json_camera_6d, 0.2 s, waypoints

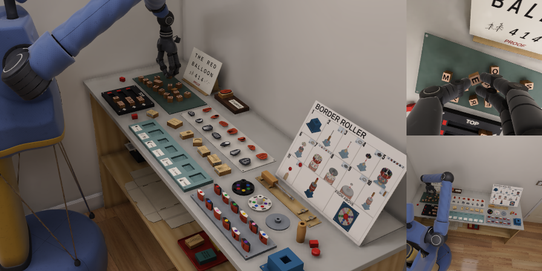R -168 -299 2412, 0 85 52, 70 37 -61, 13, tips 0 -18 175, 15 21 178, -15 13 176. Base. Camera 1065, 0 -85 -52
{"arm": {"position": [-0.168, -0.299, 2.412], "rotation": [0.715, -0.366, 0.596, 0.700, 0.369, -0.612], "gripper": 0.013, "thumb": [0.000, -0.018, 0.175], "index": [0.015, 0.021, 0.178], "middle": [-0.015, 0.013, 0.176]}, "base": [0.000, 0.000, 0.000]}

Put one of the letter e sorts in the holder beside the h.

{"arm": {"position": [-0.189, -0.290, 2.390], "rotation": [0.917, -0.201, 0.344, 0.398, 0.471, -0.787], "gripper": 0.000, "thumb": [0.000, -0.014, 0.174], "index": [0.015, 0.014, 0.176], "middle": [-0.015, 0.013, 0.176]}, "base": [0.000, 0.000, 0.001]}
